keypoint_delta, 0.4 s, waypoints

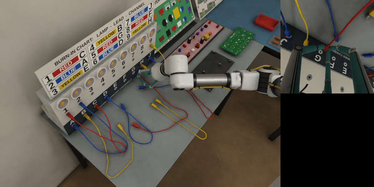R 17 898 729, -48 79 39, -64 0 -77, 7, tips 0 -14 198, 3 7 197, -5 6 198. Base. Camera 957, 1 82 58, 100 -1 0

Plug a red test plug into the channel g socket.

R483503514505501505498501499t500519493i485486492m519486490 B500500500
